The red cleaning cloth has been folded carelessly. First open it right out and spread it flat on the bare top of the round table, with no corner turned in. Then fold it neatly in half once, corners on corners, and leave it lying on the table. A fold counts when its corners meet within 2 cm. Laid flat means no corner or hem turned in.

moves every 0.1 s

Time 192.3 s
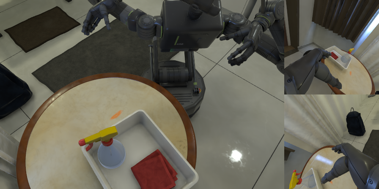C555 R453643432494543410407530520096t515488623i521606624m504606625r487607622l472604602e440658521 L580641401415553495497505600096t515512623i521394624m504394625r487393622l472396602e669678416

R501499501 L501499501
hold
Ri501500500r500489501l500498501
Ri502500500m501500500r500458494l502476507
Ri502500500m502500500r502437467l506446496
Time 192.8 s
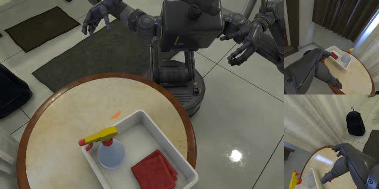C555 R453643432494543410407530520096t515488623i522605624m504606625r487577620l473589608e440658521 L580641401415553495497505600096t515512623i521394624m504394625r487393622l472396602e669678416

Rm502500500r503449447l507439468
Rr502477457l505462455
Rl501489465
Rl500500486
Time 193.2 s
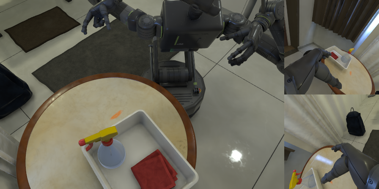C555 R453643432494543410407530520096t515488623i523606624m506606625r490539571l478538564e440658521 L580641401415553495497505600096t515512623i521394624m504394625r487393622l472396602e669678416

Ri501498501r500501495l500501493
R502498494499496501500t500506501i500491501m500494500e500500499
R504498484499491501500t500511501i500486501m500488500e495502494
R506498474499486502500t500511501i500488500m500488500e488505484 L500499501
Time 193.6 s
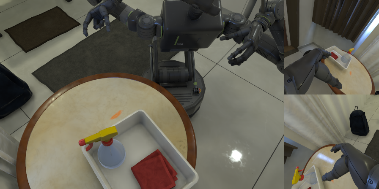C555 R454643427501542409405529512085t515496624i523594626m506598625r490540566l478539559e439658520 L580641401415553495497505600096t515512623i521394624m504394625r487393622l472396602e669678416

R507498467498482502500t500512500i500490500m500488500e483509476
R508497463498480503500t500513500i500489500m500488500e481511472
R508496463498480503500t500512500i500489500m500488500
R510497462498480503500t500513500i500489500m500488500
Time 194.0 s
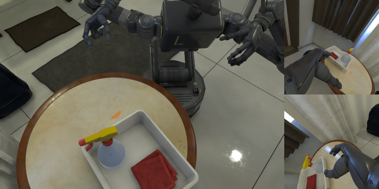C555 R458642412525541412404525485056t515511624i523580626m506583625r490540566l478539559e432662509 L579641401415553495497505600096t515512623i521394624m504394625r487393622l472396602e669678416

R513498460499480503500t500511500i500488500m500488500
R517500457500481505500t500510500i500495500m500488500
R521501454501481506500t500508500i500494500m500495500
R523502456501483506500t500502500m500496500
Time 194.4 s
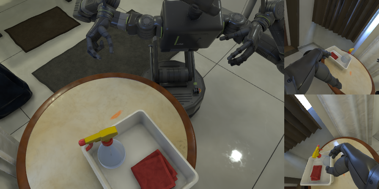C555 R466643394545544423411519459034t515522624i523571626m506571625r490540566l478539559e426663493 L579641401415553495497505600096t515512623i521394624m504394625r487393622l472396602e669677416

R522502462502486506500t500503500e489517430
R519502469502489506500t500503499i500498499m500496499e495531418
R520503467502490506500t500501500i500500499m500499500e505533411
R527505459503488507500t500501500
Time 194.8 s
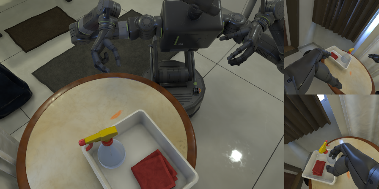C555 R474645379553551433418514445029t515524624i523569625m506568625r490540566l478539559e425673461 L579641401415553495497505600096t515512623i521394624m504394625r487393622l472396602e669677416

R534505454503487509500i500501500
R537507453504487510500i500500501
R536507454504488511500
R536508454505489511500
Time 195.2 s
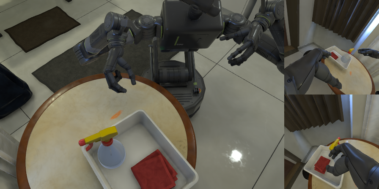C555 R489649360556563447428506431030t515525624i523569626m506569625r490540566l478539559e435677432 L579641401415553495497505600096t515512623i521394624m504394625r487393622l472396602e669677416

R536510454505489511500
R535512454504489511500
R534515454504490512500
R532517454504491512500
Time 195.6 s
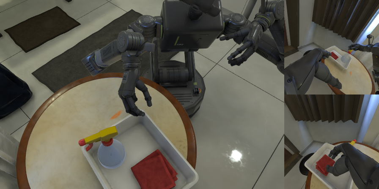C555 R502654343553575459438501422029t515525624i523569626m506569625r490540566l478539559e448675416 L579641401415553495497505600096t515512623i521394624m504394625r487393622l472396602e669677416

R530519454504491512500
R528522454504491513500
R526526455504492514500
R523530456503493515500
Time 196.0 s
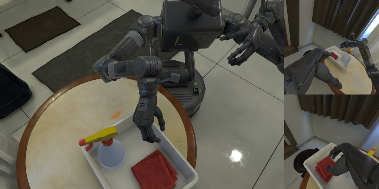C555 R515666322540587472450495414029t515525624i523569626m506569625r490540566l478539559e462673405 L580641401415553495497505600096t515512623i521394624m504394625r487393622l472396602e669677416

R520534458503494514500
R518538461502495513500
R516541464502496512500
R513545468502497510500
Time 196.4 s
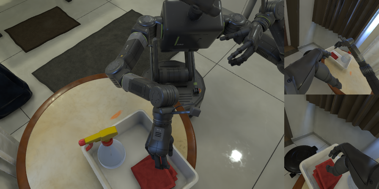C555 R522682306524595479458490410029t515525624i523569626m506569625r490540566l478539559e476673398 L580641401415553495497505600096t515512623i521394624m504394625r487393622l472396602e669677416

R511550474501498507500
R508554481500499504500
R505553487e511528498
R504545492
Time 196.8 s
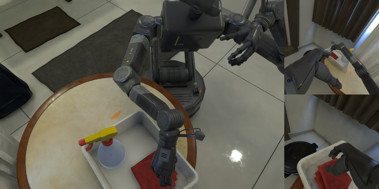C555 R525704299519596480461489409029t515525624i523569626m506569625r490540566l478539559e483680396 L580641401415553495497505600096t515512623i521394624m504394625r487393622l472396602e669677416

R503532496
R501513499
R499503501
hold
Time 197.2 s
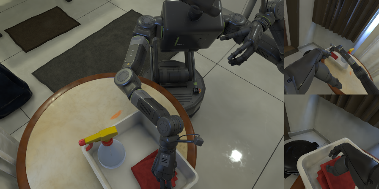C555 R526710298519596479460488409029t515525624i523569626m506569625r490540566l478539559e484685396 L580641401415553495497505600096t515512623i521394624m504394625r487393622l472396602e669677416

hold
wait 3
R499497502
hold
hold
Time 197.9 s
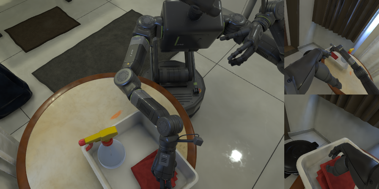C555 R526710298519596479460488409029t515525624i523569626m506569625r490540566l478539559e484685396 L580641401415553495497505600096t515512623i521394624m504394625r487393622l472396602e669677416

hold
R500510502
R500521503
R499528503
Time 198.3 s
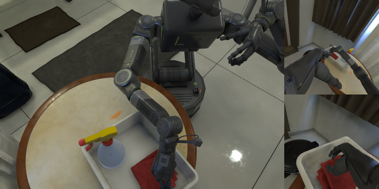C555 R526714299519596479460488409029t515525624i523569626m506569625r490540566l478539559e483687397 L580641401415553495497505600096t515512623i521394624m504394625r487393622l472396602e669677416

R499525502
R499521502
R500515502
R500509501
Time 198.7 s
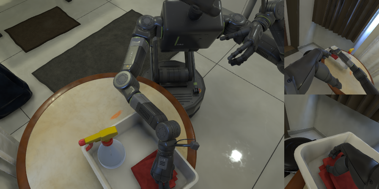C555 R526722299519596479460488409029t515525624i523569626m506569625r490540566l478539559e482691398 L580641401415553495497505600096t515512623i521394624m504394625r487393622l472396602e669677416

hold
Rt499498501m500501500
hold
Rt499497501m501501500
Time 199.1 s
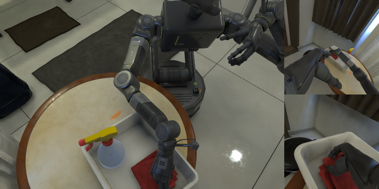C555 R526722299520596479460488409028t515526624i523569626m506569625r490540566l478539559e483691398 L580641401415553495497505600096t515512623i521394624m504394625r487393622l472396602e669677416

R500504501
R500499501
R500496501t499496501
hold
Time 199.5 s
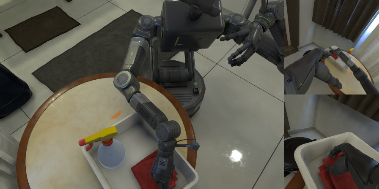C555 R526721299519596480460489409030t515524625i523569626m507570625r490540566l478539559e483690397 L580641400415553495497505600096t515512623i521394624m504394625r487393622l472396602e669677416

Rm499500500
hold
Rt499498500
hold
Rt499499500
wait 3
Rt500506500i500494500m500495500
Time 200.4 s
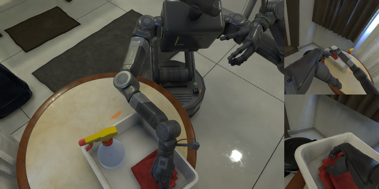C555 R526721299519596479460488409031t515523625i523569626m506570625r490540566l478539559e483690397 L580641401415553495497505600096t515512623i521394624m504394625r487393622l472396602e669677416

hold
Rt500506500i500494500m500495500
Rt500506500i500494500m500495500
Rt500505500i500494500m500495500
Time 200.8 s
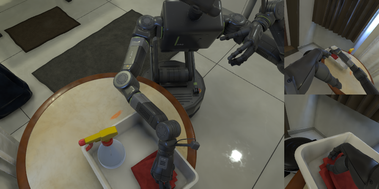C555 R526721299519596479460489409016t515531625i524561626m506563625r490540566l478539559e483690397 L580641401415553495497505600096t515512623i521394624m504394625r487393622l472396602e669677416

Rt500506500i500493500m500495500
Rt500506500i500493500m500495500
Rt500506500i500493500m500495500
Rt500507499i500493499m500494500
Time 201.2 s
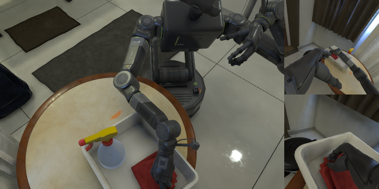C555 R526721299519596479460488409003t515537625i524553626m506557626r490540566l478539559e483690397 L580641401415553495497505600096t515512623i521394624m504394625r487393622l472396602e669677416

Rt500507499i500493498m500494499
Rt500507499m500494499
Rm500494500
Rt500506499m500495500
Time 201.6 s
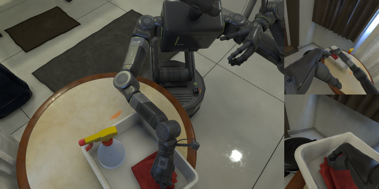C555 R526721299519596479460488409000t515541625i525549625m506551626r490540566l478539559e483690397 L580641401415553495497505600096t515512623i521394624m504394625r487393622l472396602e669677416

Rt500506499m500495499
Ri499499500m500498499
Rt502518493i497492497m499492495r500500498l501500499
Rt504533482i494483492m498484490r500500497l501500497
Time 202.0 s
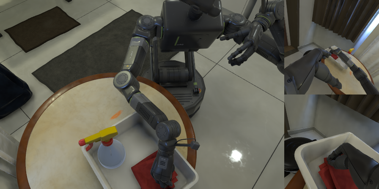C555 R526721299519596479460488409000t515544625i525550626m506549625r490540566l478539559e483690397 L580641401415553495497505600096t515512623i521394624m504394625r487393622l472396602e669677416

Rt506542473i492477488m497479486r500500497
Rt506539474r500500497l501500497
Rt506537475r500500497
Rr500500497l501501498
Rr500500497l500500498
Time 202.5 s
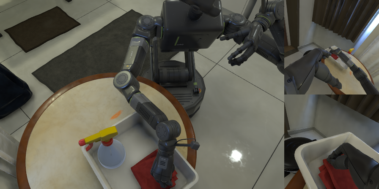C555 R526721299519596479460488409000t516548623i524549625m506547624r490540560l479540554e483690397 L580641401415553495497505600096t515512623i521394624m504394625r487393622l472396602e669677416

Rl500500498
Rr500501497l500500498
Rl500501498
Rr500501498
Rr500501499l500501499
Rr500501499l500501499
hold
Rr499501499
Rr499501499
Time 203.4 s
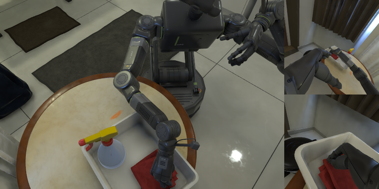C555 R526721299519596479460488409000t516548623i524549625m506547624r490543556l478541551e483690397 L580641401415553495497505600096t515512623i521394624m504394625r487393622l472396602e669677416

Rr500502499
hold
Rr500501500
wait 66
R499498501t505533479i493481490m498484489
R499497501t502514491i497494496m499497495r500498503l500499501
R499495501t500487501i500511500m500514500r500497507l501498505
R500495501t499475502i501518500m500517500r500498508l501498508
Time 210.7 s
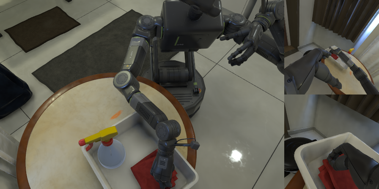C555 R526720299519596479460488409000t516545622i524555625m505553623r490541561l479540554e482690397 L580641401415553495497505600096t515512623i521394624m504394625r487393622l472396602e669677416

R500496501t499477503i501515501m501517502r500499506
Ri499511500m501512501r500500504
Rt500495500m501506501l500500502
Rl500500501
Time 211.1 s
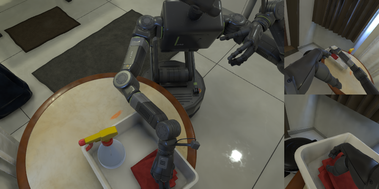C555 R526720299519596479460488409029t515525624i524569625m507569625r490541566l479539559e482690397 L580641401415553495497505600096t515512623i521394624m504394625r487393622l472396602e669677416

R500500501
R500501501
R500503501
R500503501
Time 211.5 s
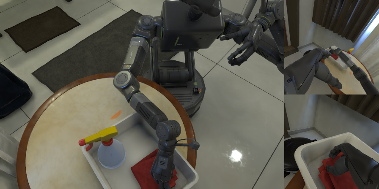C555 R526721299519596479460488409030t515525624i523569625m507569625r490541566l479539560e483690397 L580641401415553495497505600096t515512623i521394624m504394625r487393622l472396602e669677416

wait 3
R500500501
hold
hold
Rt500502500i500498500m500497500
Rt500505500i500496500m500495500
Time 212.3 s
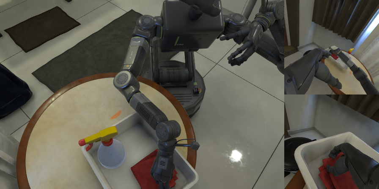C555 R526721299519596480460489409027t515526624i523568625m507567625r490541566l479539560e483690397 L580641401415553495497505600096t515512623i521394624m504394625r487393622l472396602e669677416

hold
R499500501t500504500i500496500m500495500
Rt500504500i500496500m500495500
Ri500496500m500495500
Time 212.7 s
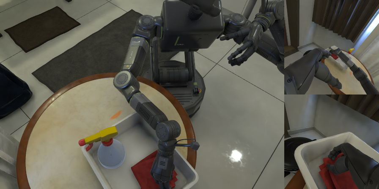C555 R526721299519596480460489409017t515531624i523563625m507561625r490541566l479539560e482690398 L580641401415553495497505600096t515512623i521394624m504394625r487393622l472396602e669677416

Rt500504500i500496500m500495500
Rt499504500i500496500m500495500
Rt499504500i500495500m500494500
R500499501t499504500i500495500m499494500
